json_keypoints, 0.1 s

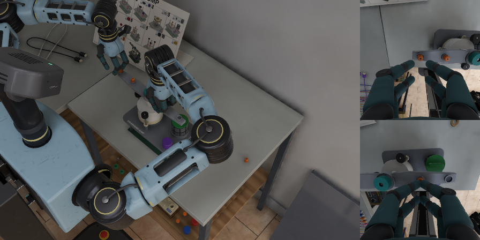R 440 -13 229, 2 5 -100, -4 -100 -5, 0, tips 19 -5 130, 19 7 131, -19 6 131, -19 -6 131. L 439 208 257, 0 0 -100, 2 -100 0, 20, tips 19 19 131, 19 -18 131, -19 -18 131, -19 18 131. Base. Camera -98 -599 1230, 43 40 -81, 68 -73 0
{"right": {"points": [438.2, -18.4, 349.0, 440.7, -2.7, 229.6, 439.9, -22.7, 228.6], "thumb": [18.9, -4.9, 130.2], "index": [18.6, 6.8, 131.0], "middle": [-18.6, 6.3, 131.0], "ring": [-18.6, -5.7, 131.1]}, "left": {"points": [439.0, 208.2, 377.5, 439.2, 187.6, 257.5, 438.3, 228.0, 257.4], "thumb": [18.5, 18.6, 131.0], "index": [18.6, -18.1, 130.8], "middle": [-18.6, -18.4, 130.8], "ring": [-18.6, 18.4, 130.8]}, "base": [0.0, 0.0, 0.000]}

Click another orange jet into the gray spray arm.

{"right": {"points": [440.4, -18.6, 345.6, 440.9, -3.5, 226.1, 440.0, -24.0, 225.3], "thumb": [18.8, 0.8, 128.3], "index": [18.6, -2.2, 127.4], "middle": [-18.6, -1.6, 127.7], "ring": [-18.6, 2.2, 127.8]}, "left": {"points": [440.6, 208.0, 377.2, 440.7, 187.3, 257.3, 439.7, 227.9, 257.2], "thumb": [18.5, 17.8, 131.2], "index": [18.6, -18.0, 130.8], "middle": [-18.6, -17.9, 130.8], "ring": [-18.6, 17.9, 130.7]}, "base": [0.3, -0.1, 0.000]}
